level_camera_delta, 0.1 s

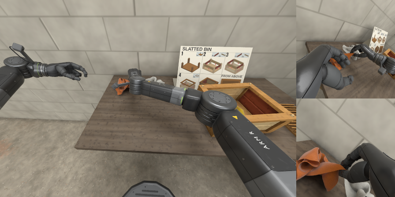R -104 371 544, -12 82 56, -16 -57 81, 0, tips 16 36 126, 23 49 125, 9 51 127, -10 43 56, -22 41 51. L -337 267 429, 86 41 -31, -34 0 -94, 27, tips 15 -26 125, 24 -68 125, 6 -68 125, -10 -40 66, -21 -39 60. Base. Head 3 35. Camera 467, 0 71 71, 100 1 0

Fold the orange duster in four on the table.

R500491496t502526490i497489495m496486492r500500500l501499501 L500500500t500500500i500500501m500500500r500499500l500500500 B500500500 E501500
